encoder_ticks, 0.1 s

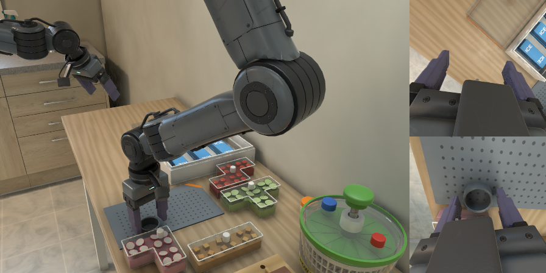R joints -5 40 -77 104 -7 -64 12, 76 -134 32, 0 -1 -100, 97 -26 0, 62. L joints -30 43 -35 133 27 -62 28, 289 220 225, 50 0 -87, 0 -100 0, 94. Torso joints 744. Base. Camera -393 -587 575, 76 48 -45, 54 -84 0
1990,2498,1171,3228,1964,1316,2179,62,1710,2538,1650,3561,2358,1339,2363,94,744,0,0,2048

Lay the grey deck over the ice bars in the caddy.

1994,2488,1166,3204,1971,1331,2175,62,1710,2538,1651,3561,2358,1339,2363,94,744,0,0,2048
